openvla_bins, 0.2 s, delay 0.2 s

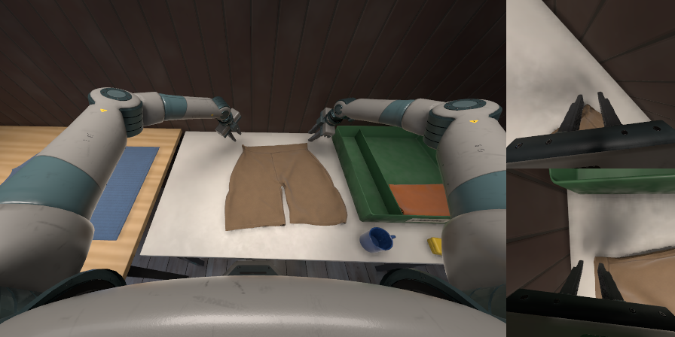R 316 -178 921, -22 25 94, -11 95 -28, 36. L -91 -178 922, 17 24 96, 60 -79 10, 36. Base. Head 0 54. Camera 728, 0 -58 -82

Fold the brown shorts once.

126 127 121 125 132 133 71 128 126 122 127 128 139 71 128 128 128 128 128
